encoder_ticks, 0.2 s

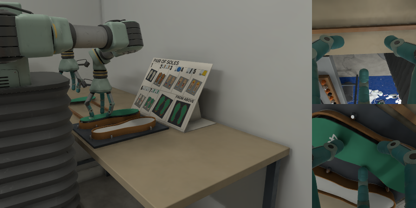R joints 91 -13 -106 84 -112 89 -115, 387 160 860, -3 -1 -100, 100 8 -3, 55, tips 0 -43 146, 29 15 148, -28 14 149. L joints 90 85 -92 131 -126 106 -46, 320 401 928, 1 -1 -100, 53 -85 1, 69, tips 0 43 147, 37 -21 147, -37 -22 146. Torso joints 353. Base. Camera 42 -866 1176, 50 83 -26, 86 -52 -1
3080,1904,845,3007,771,3061,745,55,0,-43,146,29,15,148,-28,14,149,3075,3018,996,3543,620,3258,1527,69,0,43,147,37,-21,147,-37,-22,146,353,0,0,2048

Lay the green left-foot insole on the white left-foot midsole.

3072,1903,839,3003,766,3054,746,41,0,-43,146,21,13,146,-19,13,147,3075,3018,996,3543,620,3258,1527,70,0,43,147,37,-22,147,-37,-22,146,353,0,0,2048
